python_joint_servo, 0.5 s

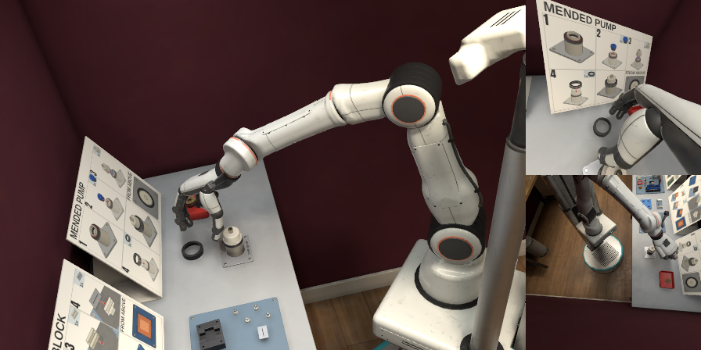R joints -14 12 109 1 24 8, 663 204 90, 0 25 -97, 100 -1 0, 80, tips 21 16 176, 34 117 178, 9 117 178, -14 57 94, -31 56 85. Torso joints 423. Base. Camera -155 887 1069, 50 -60 -62, -82 -55 -14
arm.servo_j([-0.248, 0.203, 1.899, 0.021, 0.413, 0.138])
arm.gripper.move(0.080)
arm.move_thumb(0.021, 0.016, 0.176)
arm.move_index(0.034, 0.117, 0.178)
arm.move_middle(0.009, 0.117, 0.178)
arm.move_ring(-0.014, 0.057, 0.094)
arm.move_little(-0.031, 0.056, 0.085)
torso.move(0.423)
base.move(0.000, 0.000, 0.000)

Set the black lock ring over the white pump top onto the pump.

arm.servo_j([-0.217, 0.318, 1.744, 0.289, 0.563, -0.539])
arm.move_little(-0.030, 0.056, 0.085)
